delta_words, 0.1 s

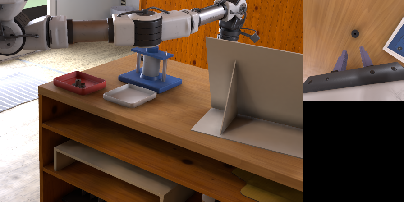R 275 528 1580, -2 100 1, 11 1 -99, 35. Base. Camera 608, 3 38 93, 100 -7 0

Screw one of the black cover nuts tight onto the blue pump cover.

R right 27 down 29 near 9 ccw 8 tipright 1 B500500500
